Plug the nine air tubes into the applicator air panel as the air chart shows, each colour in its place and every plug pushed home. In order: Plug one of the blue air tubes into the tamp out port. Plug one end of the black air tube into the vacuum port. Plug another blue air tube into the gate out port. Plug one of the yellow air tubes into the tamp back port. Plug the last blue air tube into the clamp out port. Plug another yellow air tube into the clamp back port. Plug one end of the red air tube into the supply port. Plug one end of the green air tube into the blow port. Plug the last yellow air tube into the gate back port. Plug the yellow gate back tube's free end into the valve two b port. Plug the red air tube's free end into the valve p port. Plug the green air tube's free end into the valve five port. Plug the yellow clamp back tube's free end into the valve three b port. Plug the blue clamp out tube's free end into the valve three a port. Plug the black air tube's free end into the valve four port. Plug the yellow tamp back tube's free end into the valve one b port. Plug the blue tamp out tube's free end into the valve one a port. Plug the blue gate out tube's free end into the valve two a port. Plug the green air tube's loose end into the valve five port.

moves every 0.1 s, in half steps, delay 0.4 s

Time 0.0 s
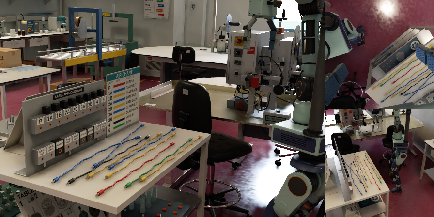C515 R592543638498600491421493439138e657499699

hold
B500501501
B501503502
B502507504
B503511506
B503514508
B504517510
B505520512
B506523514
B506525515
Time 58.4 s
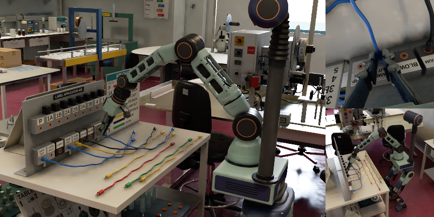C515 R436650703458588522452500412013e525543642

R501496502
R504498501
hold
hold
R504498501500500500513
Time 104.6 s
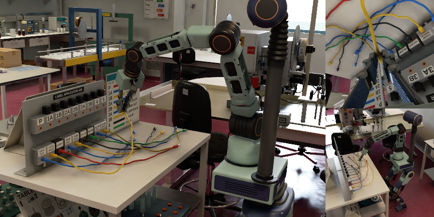C515 R458611668476588541415501447013e552529599

R430524506499468502500
R446526514499474504500
R456524517499480502500
R476516512499490502500
R492506506499496502500
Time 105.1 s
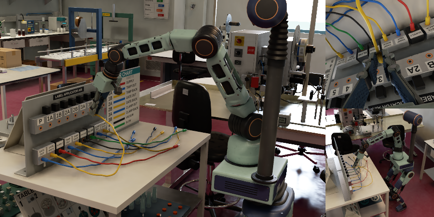C515 R433614662463588528441501419013e538533606

hold
hold
R491500502
R484500504
R481502507
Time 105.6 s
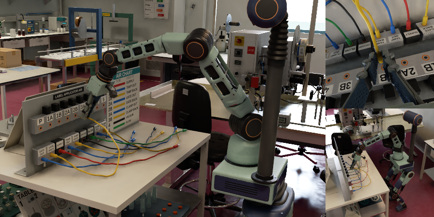C515 R424619665457588522454500411013e532536612

R483500508
R483498510
R480500511
R476500512503500503500e482516499
R473500513503500505500e485514496
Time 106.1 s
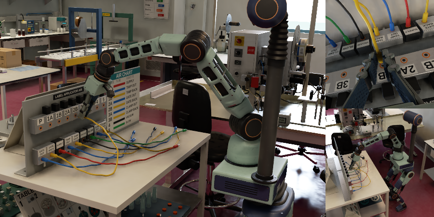C515 R421619666458588522454500411013e529538613

R473500513504500507500e488510499
R471500515504500509500
hold
R481500509503500505500
R490500506501500502500
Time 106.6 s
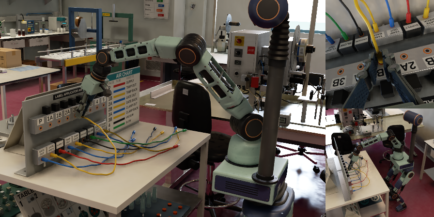C515 R417619668458588522453500411013e525542614

R498498501500500500500
R502500499
R505500497500500500500
hold
hold
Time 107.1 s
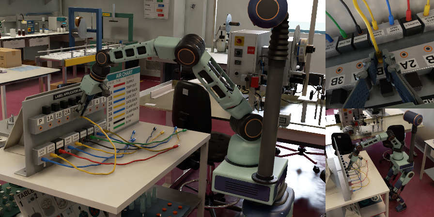C515 R416619669457588522454500411013e524542614

R505500497500500500513
hold
hold
hold
R502494499498502499500
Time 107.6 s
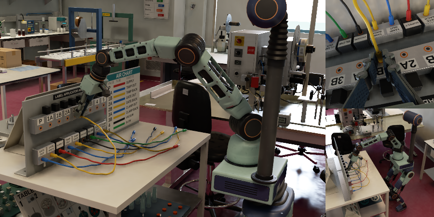C515 R417619669457588522454500411013e525541614

R514476495498506499500
R534462497498514499500
R568462508498528501500
R595472524496540501500
R609486534495548503500
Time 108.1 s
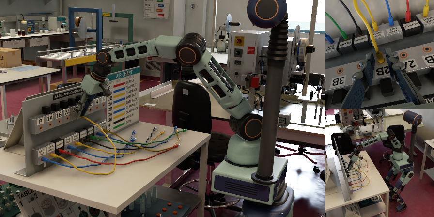C515 R417619668457588522453499412026e526541613

R610498538495550503500
R614506539496550501500e551480473
R613512541496550501500
R611520541498552501500
R611524541498552501500
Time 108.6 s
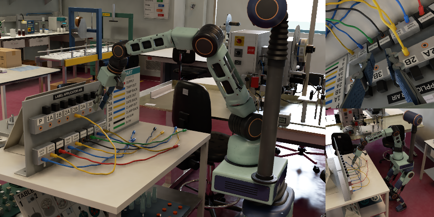C515 R440610673464588532427495432026e539533608

R612528539498552501500
R612530537499552504500
R612530537499552504500
R608534536499552502500
R604544537501552502500
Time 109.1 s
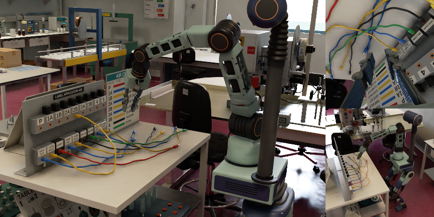C515 R470614683479588543404490472026e552528603

R595558532501552502500
R584574527501552504500
R570586525503550505500
R559594520503546503500
R548590515501542502500
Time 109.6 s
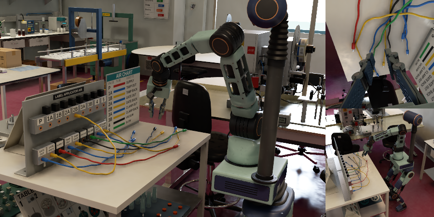C515 R499624693497587548403485519026e553530595

R536572512501532502500
R525548507501522502500
R512524501
R502506499500502500500
hold
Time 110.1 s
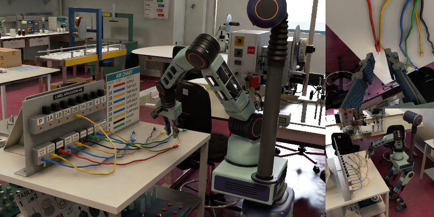C515 R516648699515587547421482558026e534540594

hold
hold
R503510513500498500497
R504522524
R505528526500498500500
R507526521
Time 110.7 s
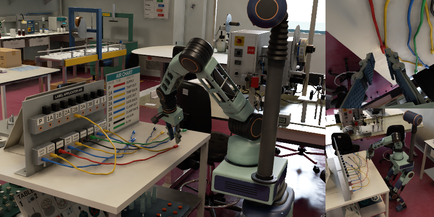C515 R519653699518587547425481564026e528544595

R506522516
R503522513
R503522511
R504520509500498500477
R500510508
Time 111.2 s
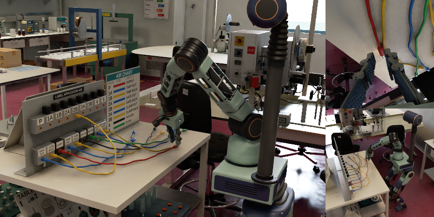C515 R520658704517587547424481563023e524545602

R496504505
R496504505
hold
hold
hold
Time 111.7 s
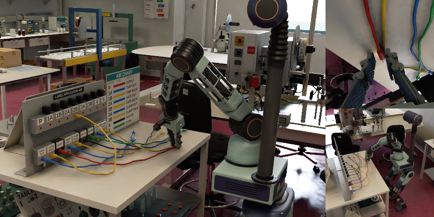C515 R521663707517587547424481562023e522546606

hold
hold
hold
R501478496500496500500
R498450491498490499500
